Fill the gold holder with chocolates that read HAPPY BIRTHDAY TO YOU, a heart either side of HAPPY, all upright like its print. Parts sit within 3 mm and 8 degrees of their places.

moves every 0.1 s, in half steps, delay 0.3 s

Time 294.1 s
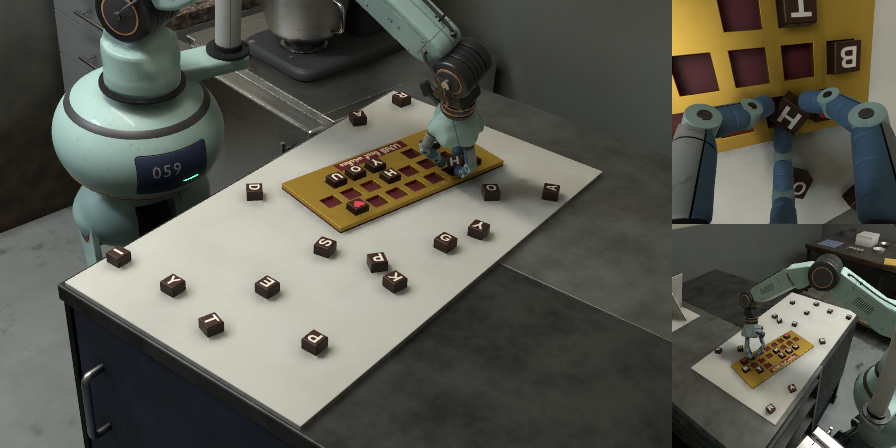C535 R553747664506592538600492503026t500482645i521510646m481510646e480648674

R502488502486486503500
R502494502476476506500
R502498502469466509500
R502500502465460511500
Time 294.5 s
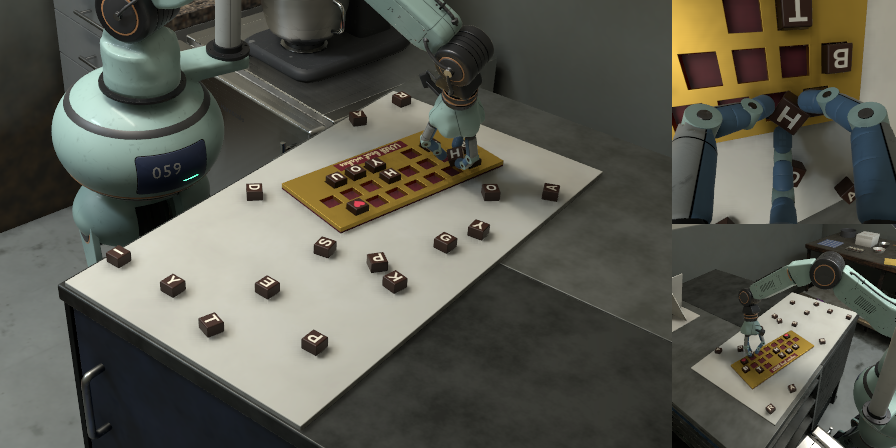C535 R553743664505594534599493507026t500482645i521510646m481510646e479646675

R502500502463458515500
R502502502465458519500
R502502502467460519500
R502504502473466518500
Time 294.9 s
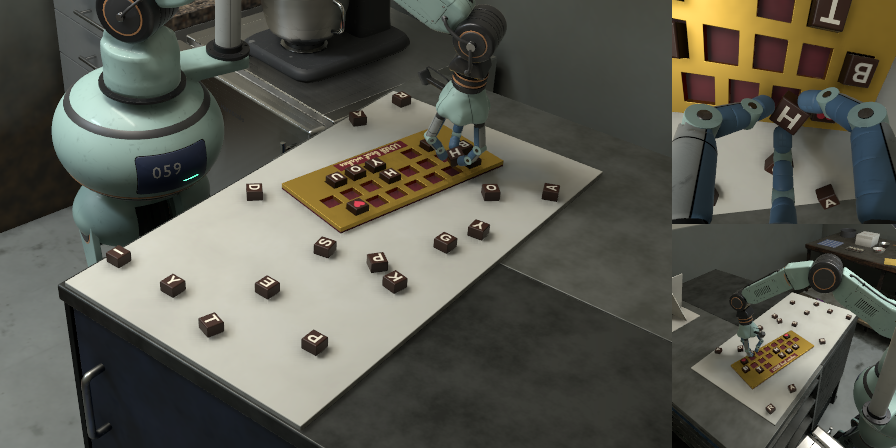C535 R553743663492599511594504533026t500482645i521510646m481510646e482645682

R502502502481474516500
R500504502491486509500
R500502500496496502500
hold
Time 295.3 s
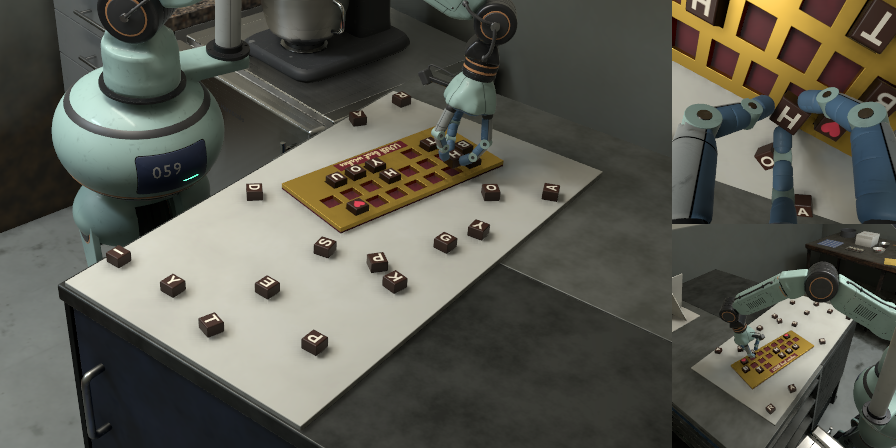C535 R553743663479597486580525554026t500482645i521510646m481510646e487649690

hold
hold
R500506504498498500500
R500510506
R500516504498498500500
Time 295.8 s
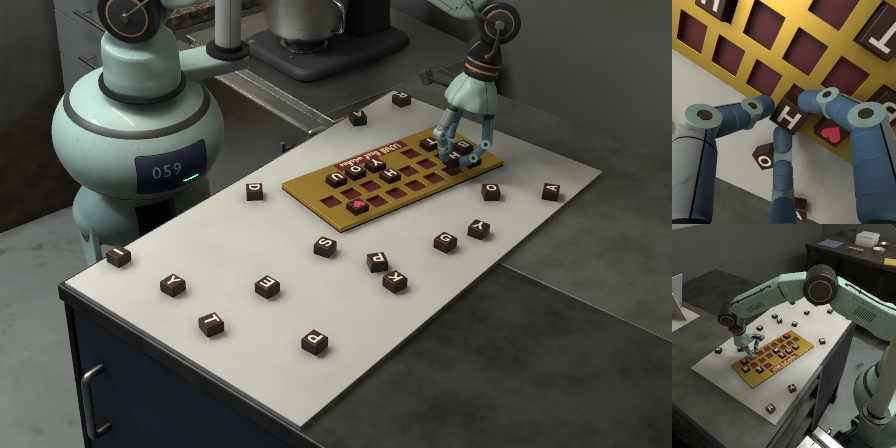C535 R553743663477596482578529556026t500482645i521510646m481510646e489650692

R500518500
R500518500
R500514500
hold
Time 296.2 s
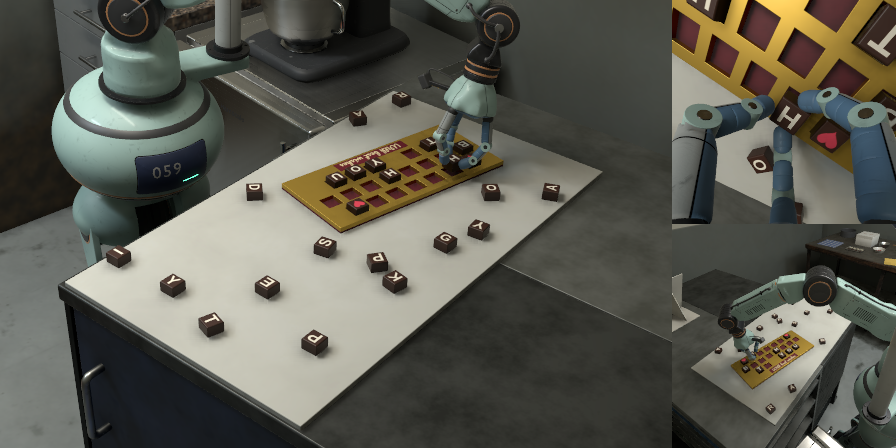C535 R553746664477595481577530557026t500482645i521510646m481510646e489651692

R500502500
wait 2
Rt500499500i495500499m504499499
Rt500495501i499502500m500501500
Rt500491501i503504500m496504500
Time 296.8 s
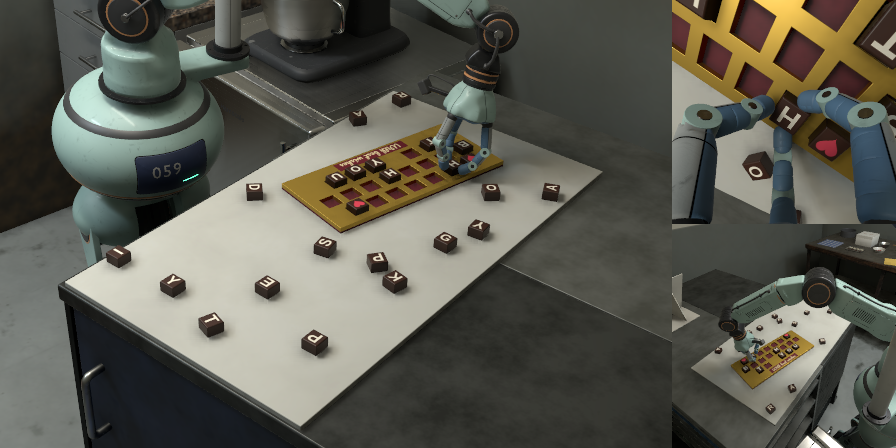C535 R553748664477595481577530557026t500482645i521510646m481510646e490652692

Rt500491501i504504500m495505500
Ri504505501
Ri504504501m496504501
R500494500i504504501
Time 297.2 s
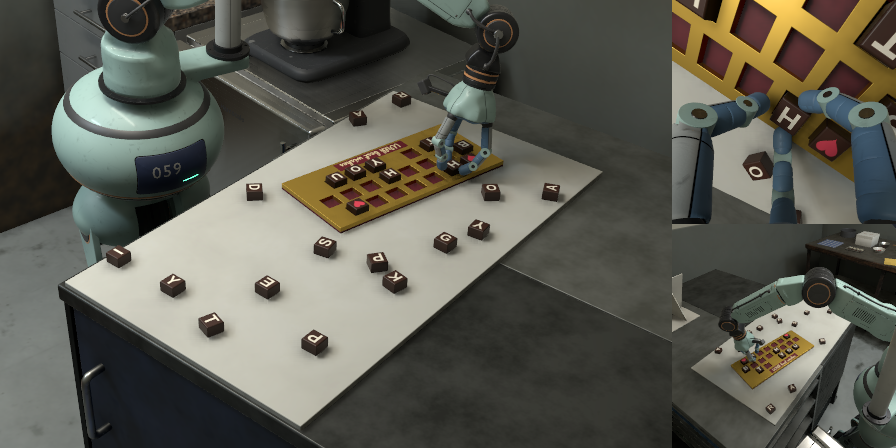C535 R553748664477595481577530557032t500476646i522511646m478511646e490652692

R500482500m497503501
R500478500i501501501m499500500
Ri499499500m501499500
hold
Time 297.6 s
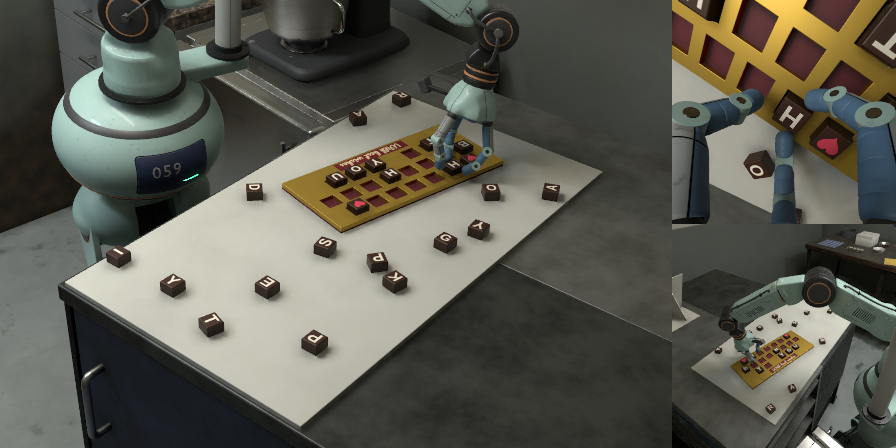C535 R553747664477595481577530557042t500472647i525515646m475515647e490652692

hold
R504490496502496500500t500491500i507504500m493504500
R509482489506492498500i507504500m493504500
R520472474511480493500
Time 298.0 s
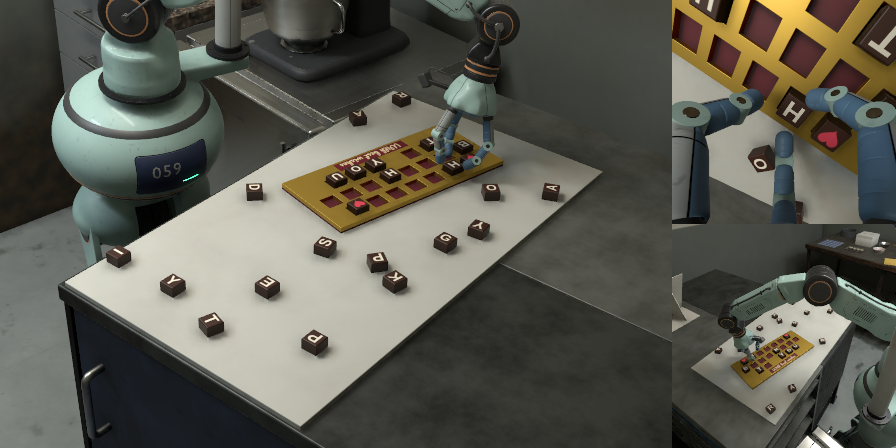C535 R553745664477595481577530557042t500472647i525515647m475515647e489650692

R533470459519468488500
R544482446525458484500
R549504440525452482500
R546524446521456482500
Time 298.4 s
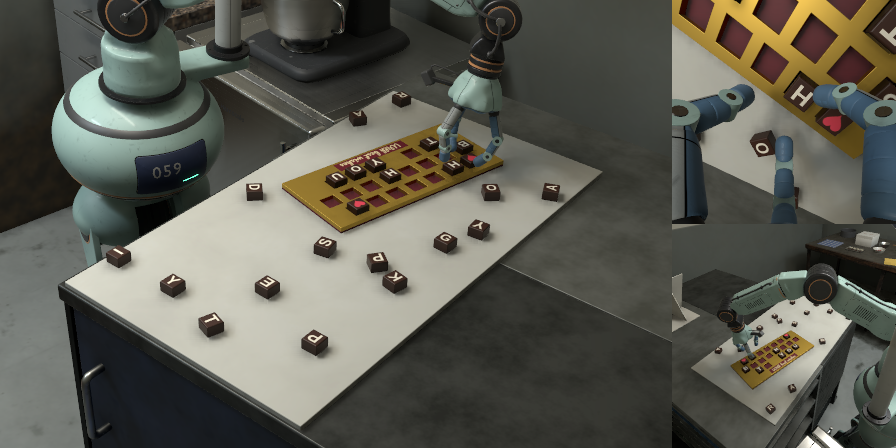C535 R556740660482597484571524567057t500463647i531518647m469518647e488650691

R535534459515466485500
R520530476509480489500
R509520491
R504508498500498498500
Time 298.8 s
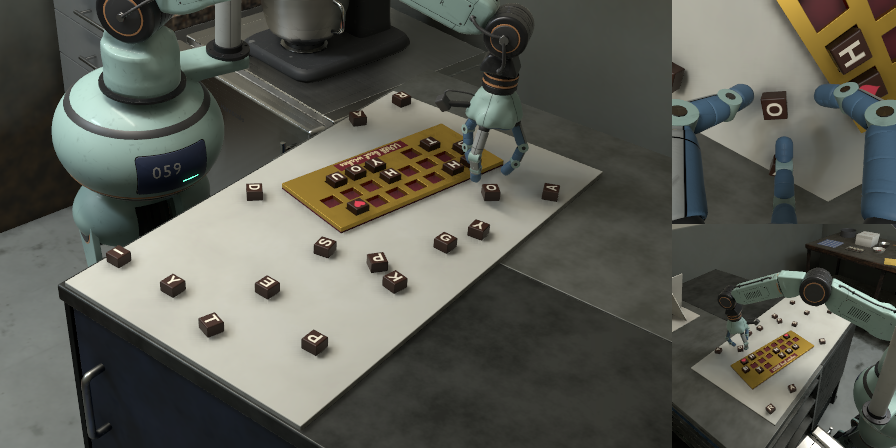C535 R566742649497600498547504588058t500463647i532519647m468519647e489657681

hold
hold
hold
R500514502t500512500i490494500m510494500
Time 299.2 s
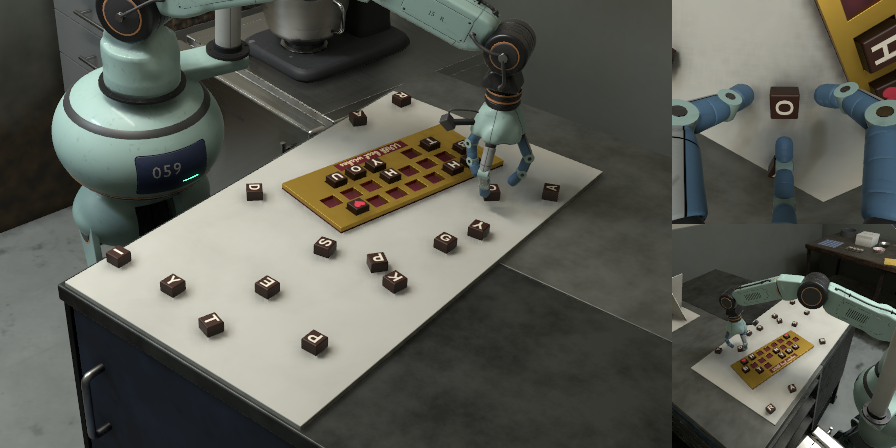C535 R568746647500600500542500591058t500463647i532519647m468519647e490662678

R500524502
R500524502t500512500i489494500m511494500
R500514500t500502499i497498499m503498499
Rt500505499i494496498m506496498
Rt500502499i498499499m502499499
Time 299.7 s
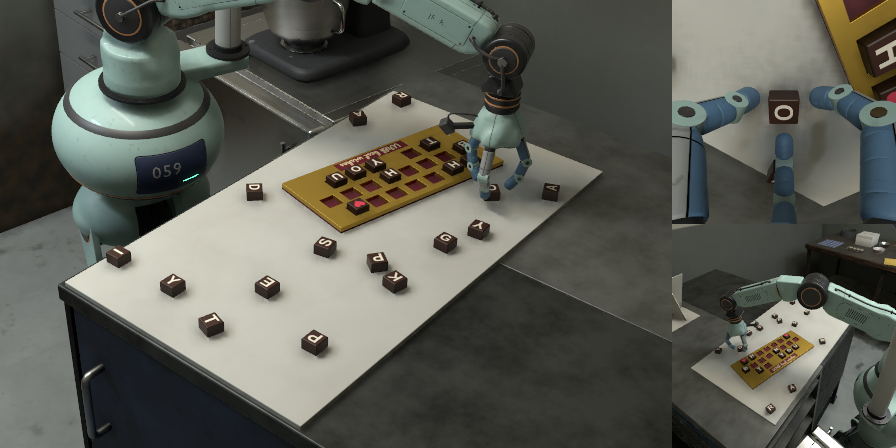C535 R568748647500600500542500591043t500471647i526515647m474515647e490663678

Rt500505499i494497498m506497498
hold
hold
R500486500i496496499m504497499
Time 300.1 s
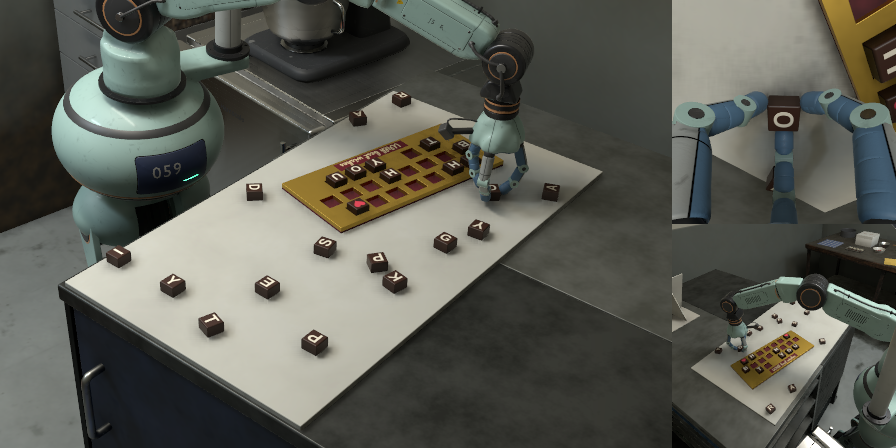C535 R568750647500600500542500591031t500476646i521512646m480512646e490663678

R498468502500504500500
R494454506500512500500
R489448511500524500500
R480456520500546500500
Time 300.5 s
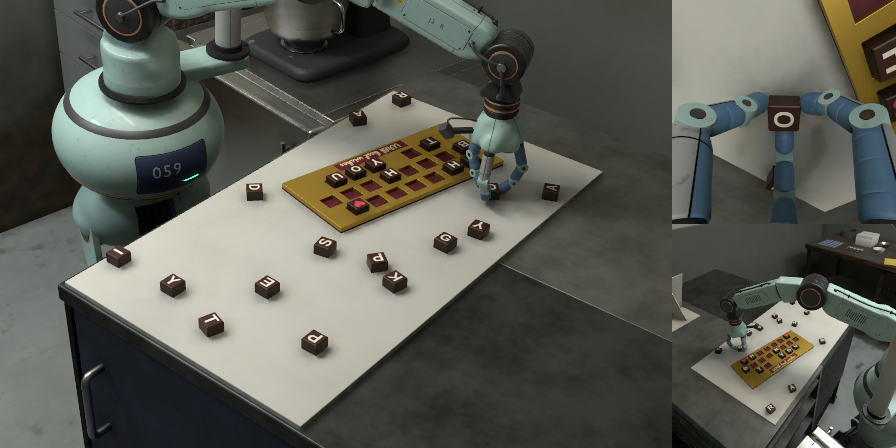C535 R568749647500600500542500591030t500477646i520512646m481512646e490663678

R472472528500566502500
R467488533500580502500
R463496535500586502500
R461498537502588502500
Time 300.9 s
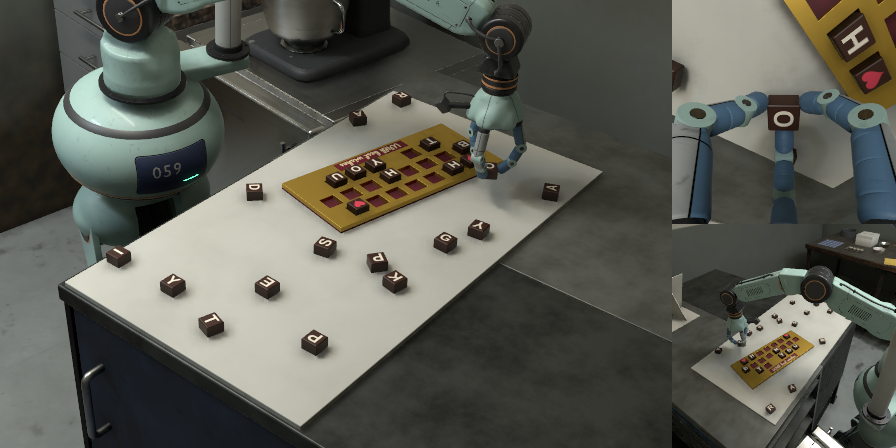C535 R566739650501600500559500581030t500477646i520512646m481511646e487654680

R461500539502588500500
R461500539500590502500
R461500539500590502500
R461500537500588502500
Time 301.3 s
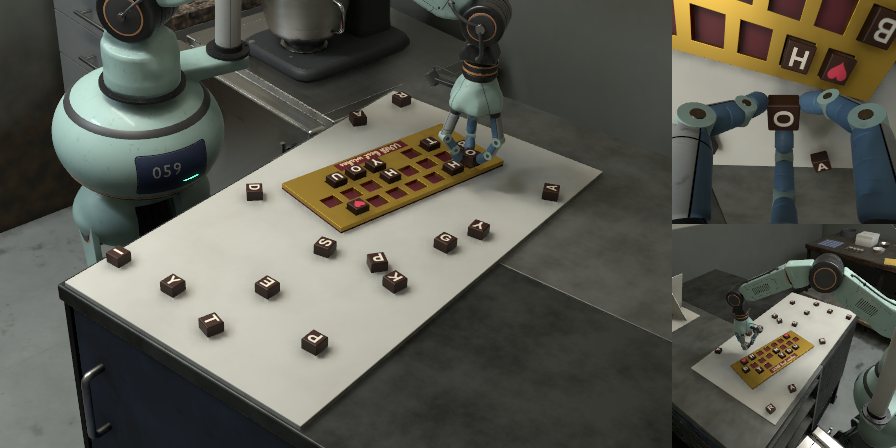C535 R558738657500600500595500532030t500477646i520512646m481511646e482643684

R461500537500590502500
R463500537500590502500
R463500537500588502500
R463504537502586502500
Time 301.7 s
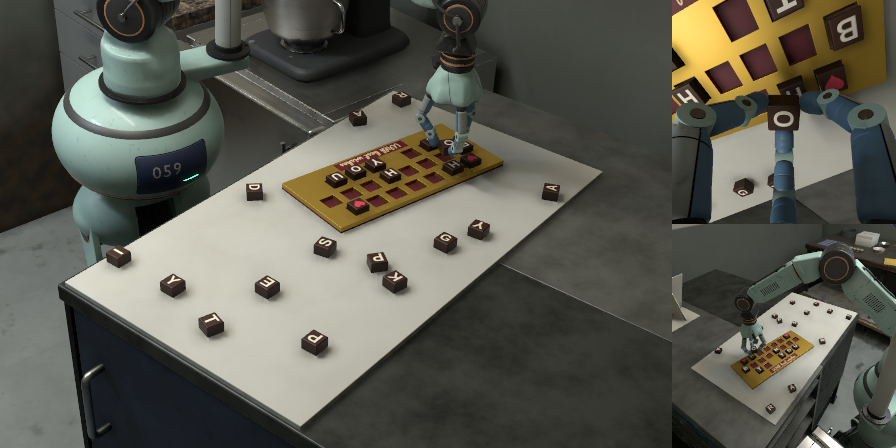C535 R550738666500600501594500466030t500477646i520512646m481511646e476634688

R463512535502584502500
R470522528500568502500
R480528522500550502500
R489526513500530500500
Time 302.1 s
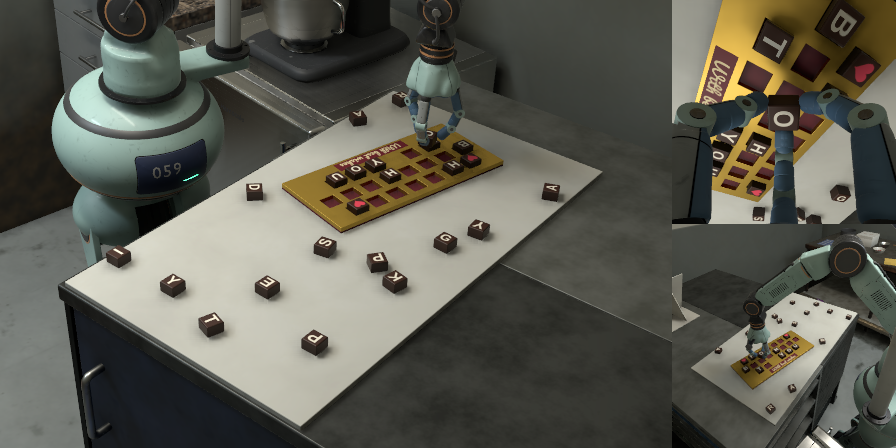C535 R541738674500600501553501415030t500477646i520512646m481511646e471628692

R496518504500512500500
R498508500
hold
R500500500500500500500
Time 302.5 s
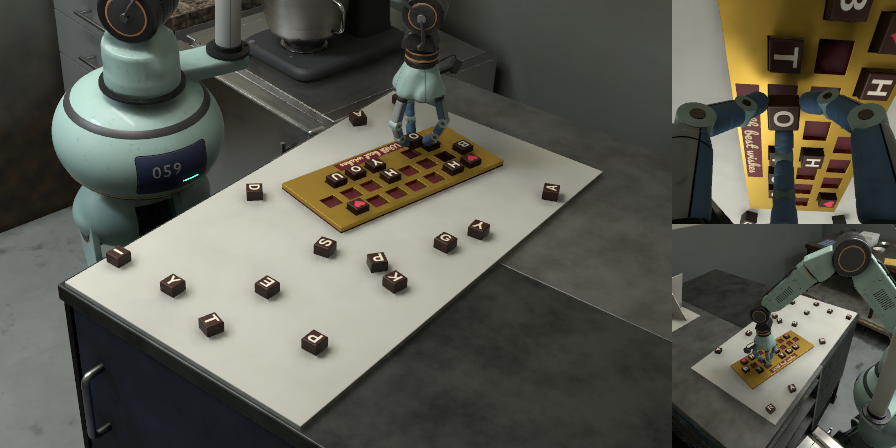C535 R537743679500600501516501401030t500477646i520512646m481511646e470627693

hold
hold
R500504500498502498500
R500508500498504496500
R500512502498502496500
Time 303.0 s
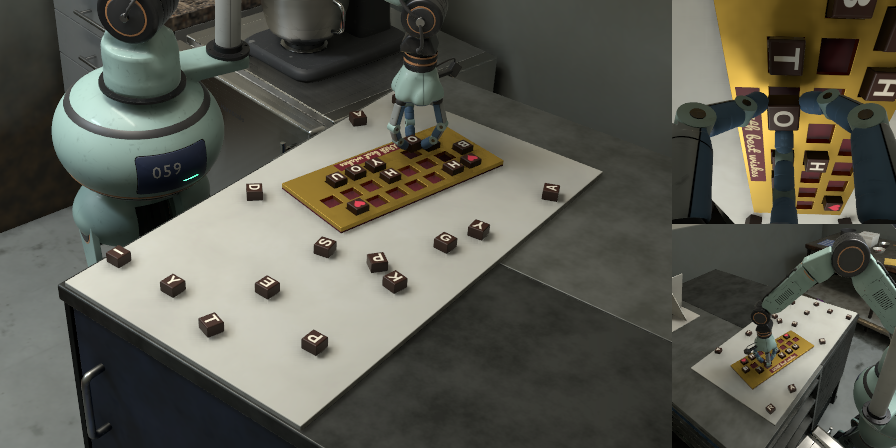C535 R536745679500600501515501401030t500477646i520512646m481511646e470627693

R500516500
R500516500
R500512500
R500508500
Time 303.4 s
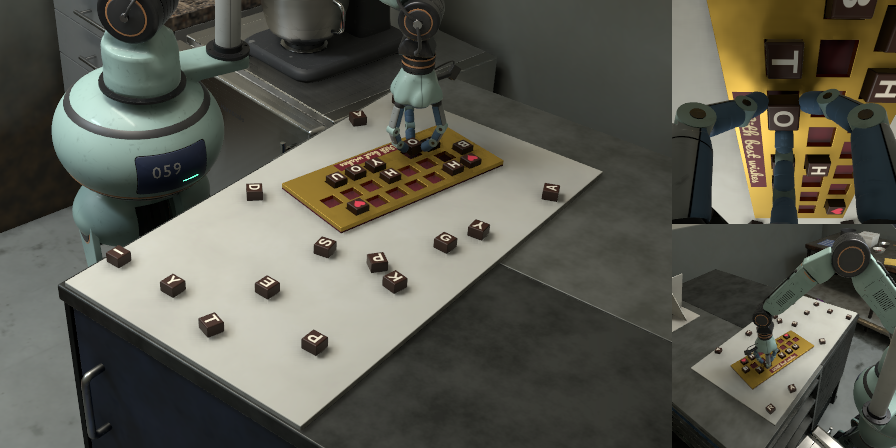C535 R536747679502600500514500401030t500477646i520512646m481511646e470627693

hold
Ri496496498m502497499
hold
Rt500503499i497497498m502498499
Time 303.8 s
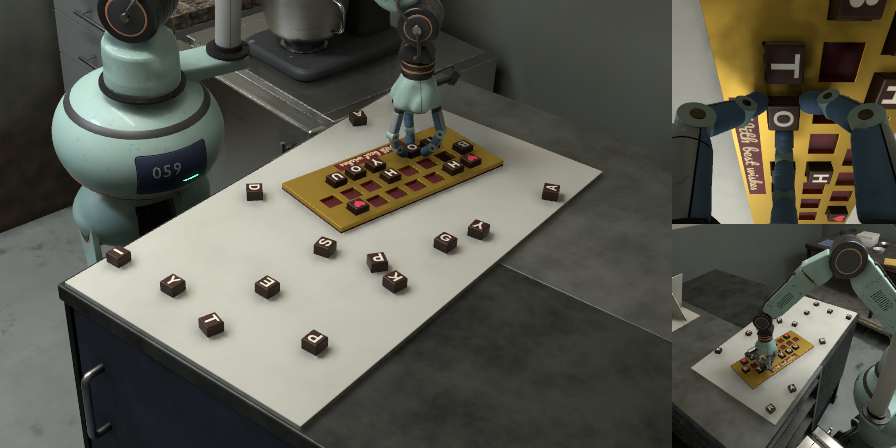C535 R537749679502600500514500401030t500477646i520512646m481511646e472628693

Rt500501500i499499500m501500500
Rt500499500i501501500m499501500
Rt500497500i503502500m497502500
Rt500496500i503502500m496502500
Rm497502500
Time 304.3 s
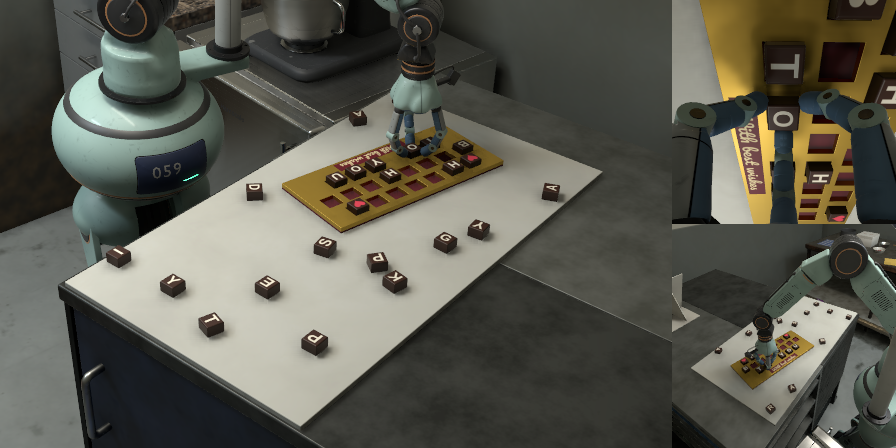C535 R537749679502600500514500401030t500476646i520511646m481511646e472628693

Ri502501500
hold
hold
hold
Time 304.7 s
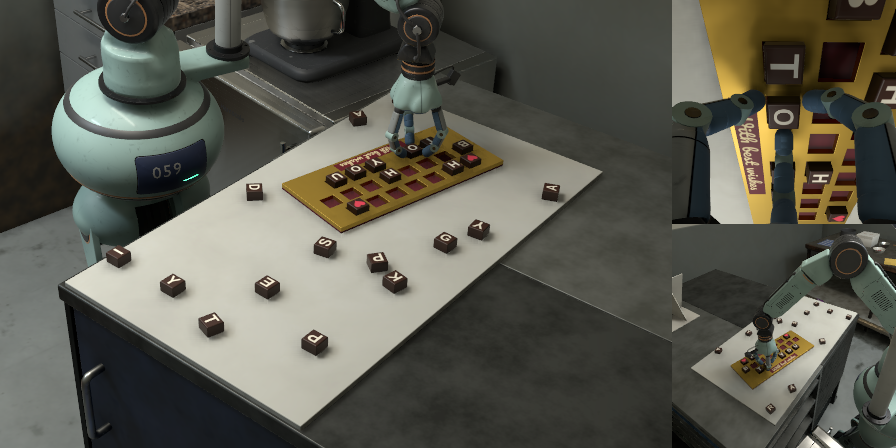C535 R537749679502600500514500401038t500472647i523514646m478513646e472628693

R500488500t500491500i508504500m491505500
R498474502500502500500
R493462511500504500500i507504500
R484458523500506500500
R467466543500512502500
R453478560500520502500
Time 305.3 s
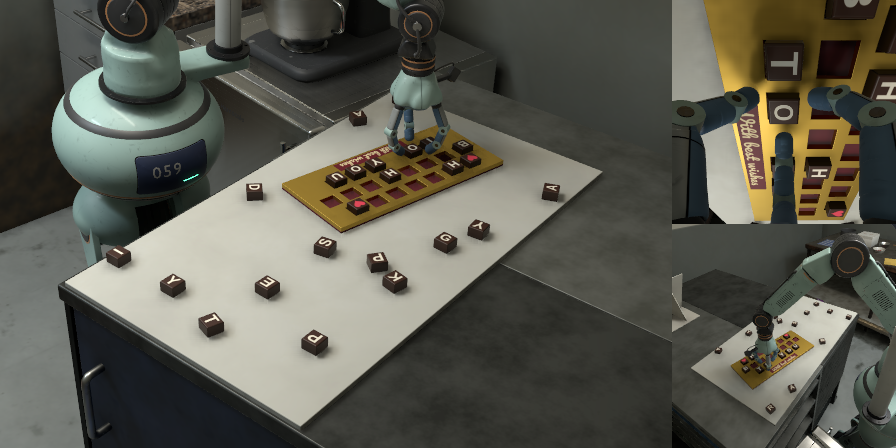C535 R536746679502600500513500401051t500466647i529516646m472516646e470627693

R446490573500524502500
R442498579500524502500
R440506581500524502500
R444512575502524502500
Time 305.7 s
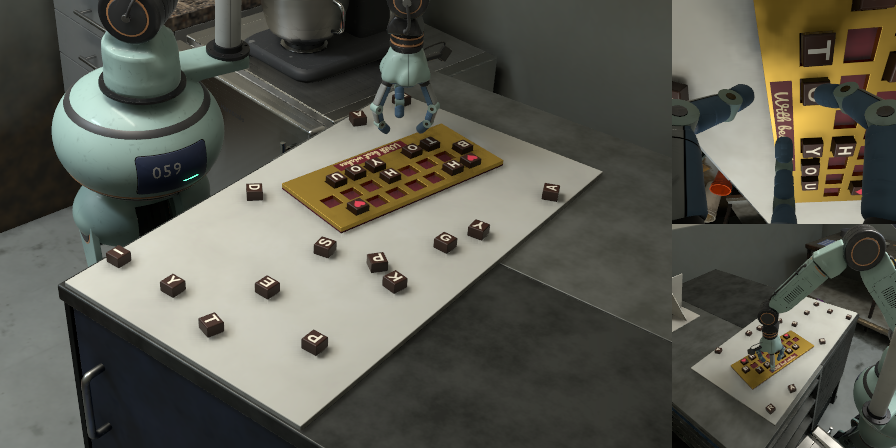C535 R530739688502600500504500400058t500463647i532518646m468518646e463620698

R453524562502520502500
R466532547502514502500
R482528526500508502500
R493518511
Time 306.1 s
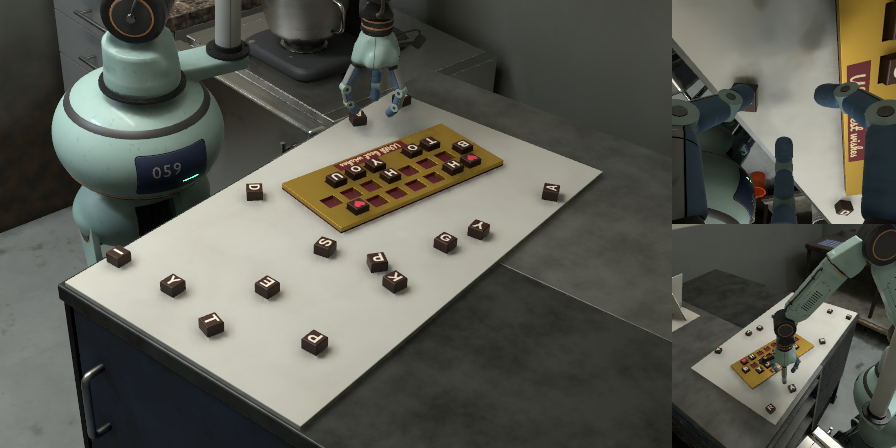C535 R518740704501600499486500401058t500463647i532518646m468518646e456615705

R498510502
hold
R500500500
hold
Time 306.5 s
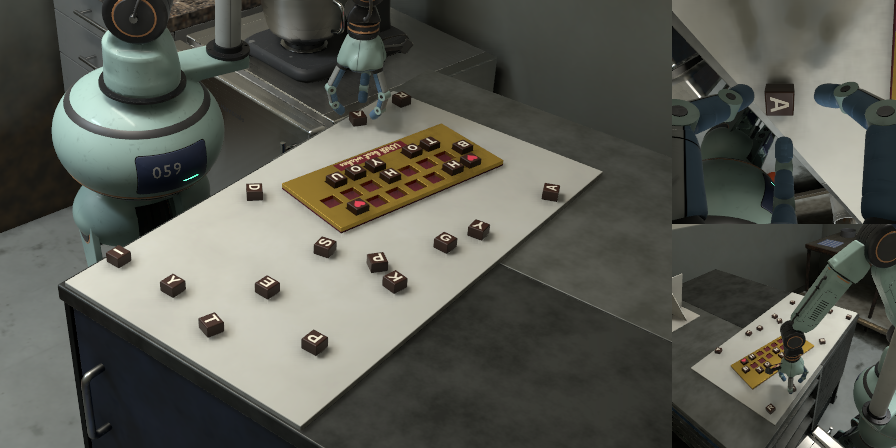C535 R513746711500600500479500402058t500463647i532518646m468518646e457615708

R500502500t500506500i495497500m504498500
R500512502t500512500i490494500m509494500
R502520504t500512500i490494500m509494500
R502518504t500510500i490494500m510494500
R500512502i496498500m504498500
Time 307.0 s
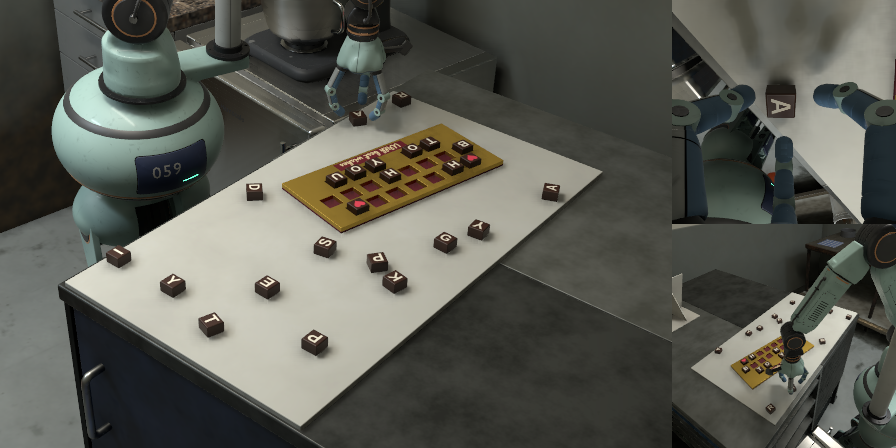C535 R513746711500600500479500402053t500466647i530517646m470517646e458616708

R500506500i496498500m504498500
Rt500502499i497498499m501500500
Rt500504498i494496497m504498498
Ri495496497
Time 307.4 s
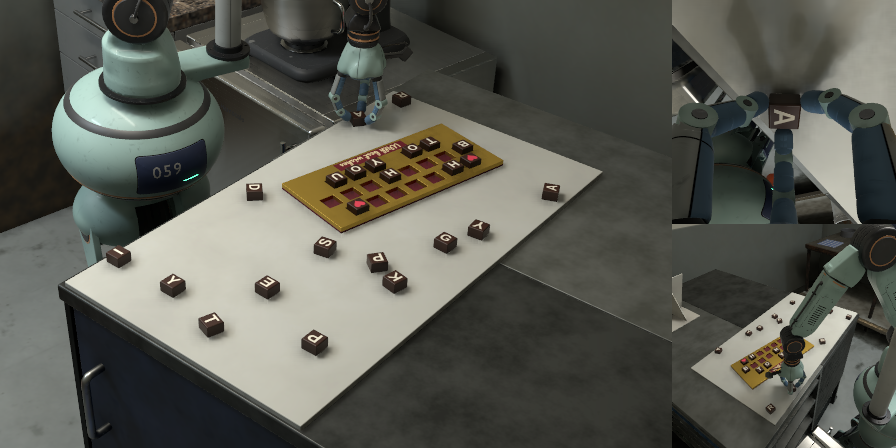C535 R513750712500600500479500402032t500477647i521513647m479512646e461617708

Ri495496498m503498499
hold
R500498500i496496499m502499500
R500484500
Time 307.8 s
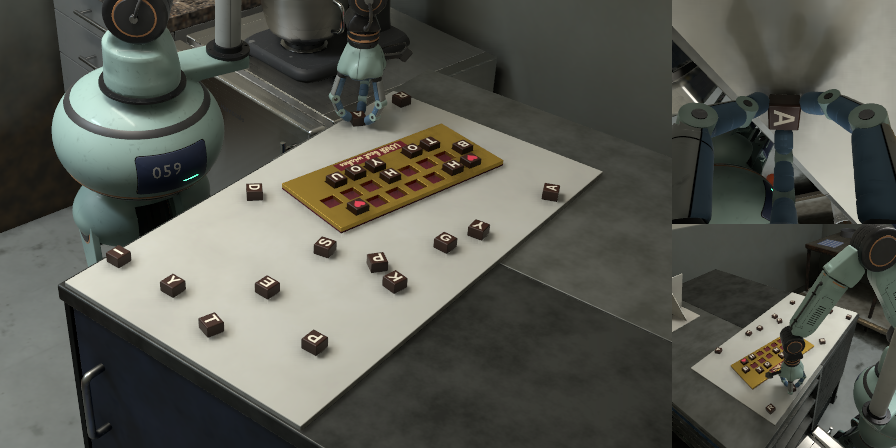C535 R513750712500600500479500402030t500477646i520512646m481511645e461617708

R502468498
R509454487500498500500
R518448470502494500500
R534456443502488500500
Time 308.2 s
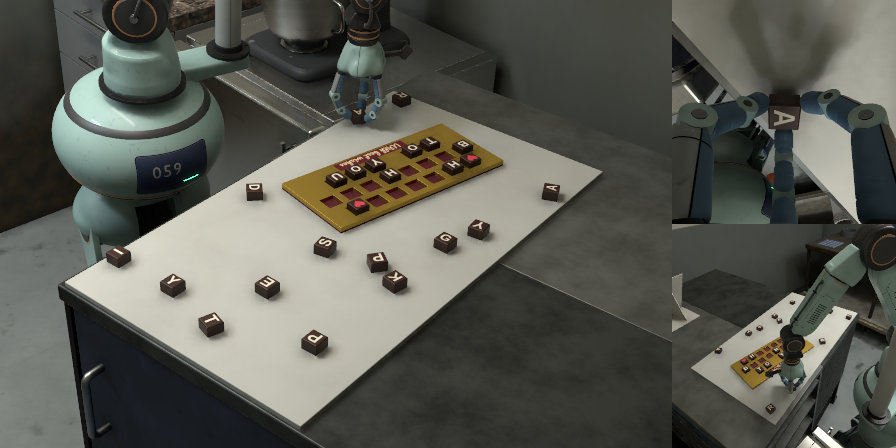C535 R513748712500600500479500402030t500478646i520512647m480511646e460617708

R548472420500484500500
R561488405500480500500
R564498397500478500500
R566502392498478498500t500504499i495495498m503498499
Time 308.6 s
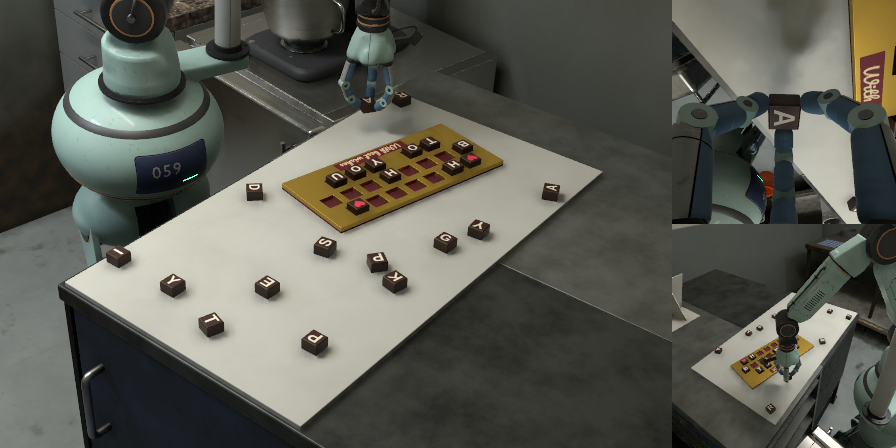C535 R518738703500600501485501401030t500478646i520512647m480511646e455614705

R564502395498478498500i495495497m504498498
R564506397498478498500t500505498
R560514403500480498500t500505498
R550524420500484498500
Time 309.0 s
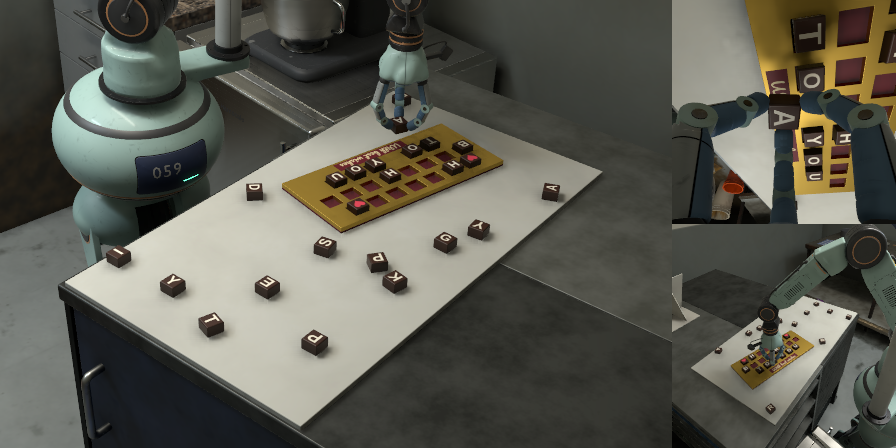C535 R532737680500600500501500400030t500477646i520512647m481511646e463620696

R537530439498488498500
R519524466498492498500
R509516487
R502508498t500504499i495495498m502499499
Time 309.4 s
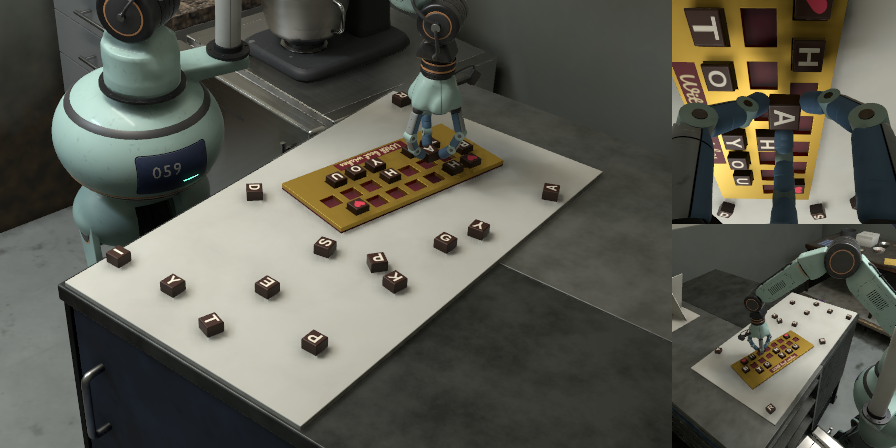C535 R543741661501600501515501401029t500478646i521512646m481511646e472631686

Ri496496498m501499500
R500500500
hold
Rm502499499
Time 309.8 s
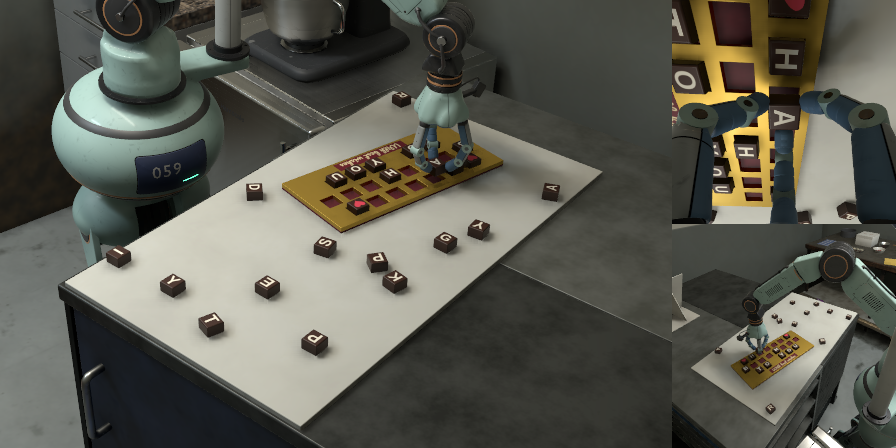C535 R545744658501600500517500401030t500477647i521512646m481511646e475635684

R500504500
R498510500500502500500
R498514500
R500516500500502498500
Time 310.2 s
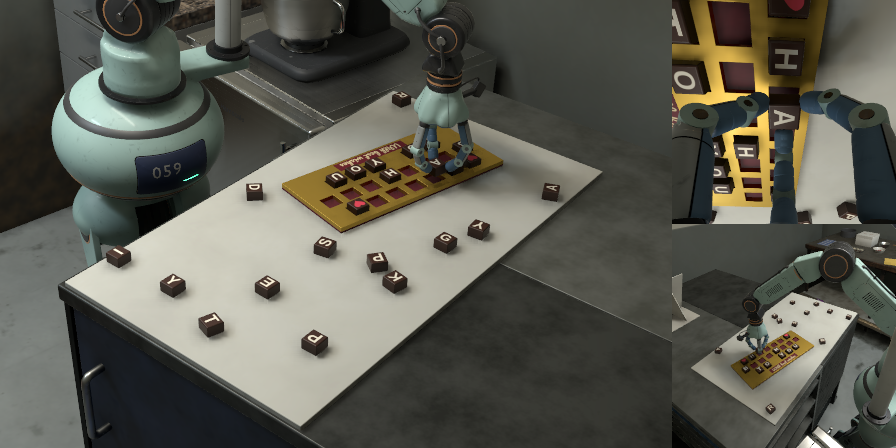C535 R545744658501600500517500401030t500478647i521512646m481511646e475635684

R500518500
R498514500
R500508500
hold
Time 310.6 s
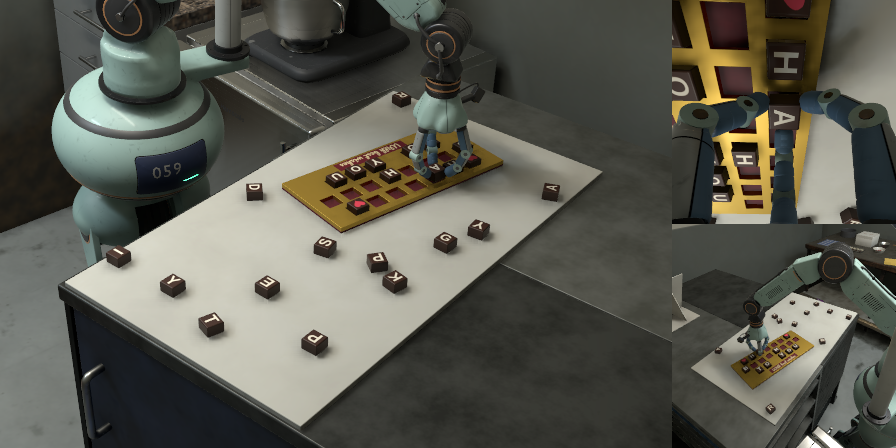C535 R545747658502600500516500401030t500478647i521512646m481511646e476636684

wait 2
Rt500502499i498498499m501499500
Rt500501500i499500500m501500500
Rt500498500i502501500m498501500
Rt500496500i504502500m496502500
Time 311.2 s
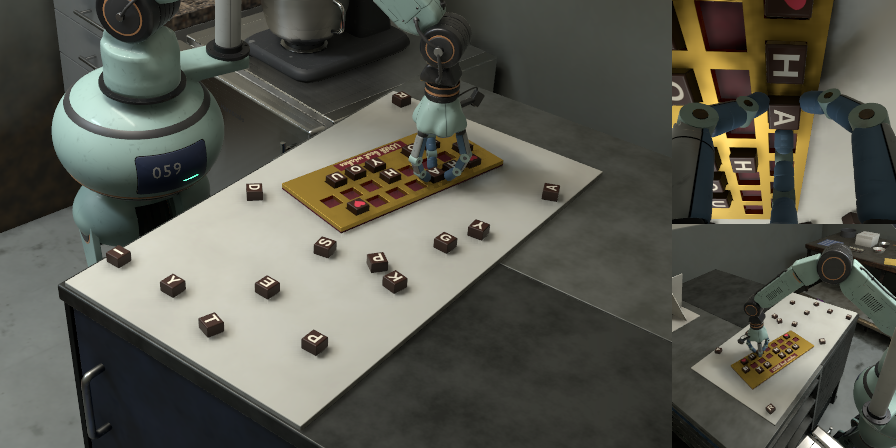C535 R545749658502600500516500401030t500478647i521512646m481511646e476637683

Rt500496500m496502500
Rt500496500
Ri501500500
Rm499501500
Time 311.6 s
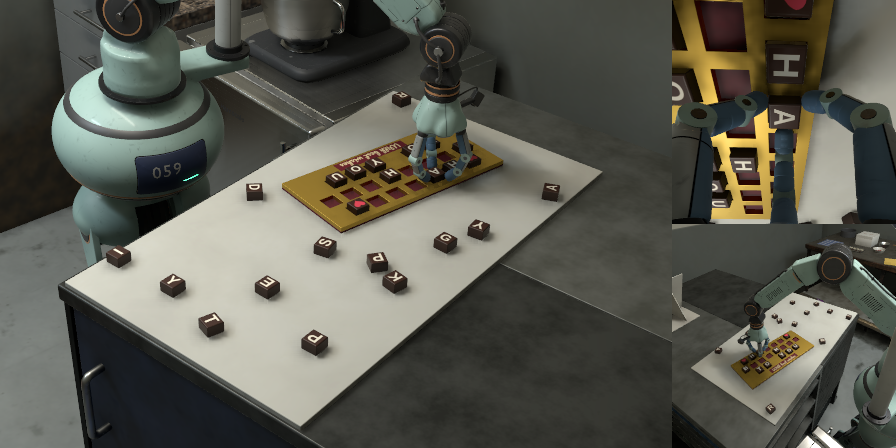C535 R545749658502600500516500401034t500476647i523513647m479512646e476637683

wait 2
R500488500t500491500i507505500m492505500
R500472498
R505458486498502498500i506504500
R512454471498504496500
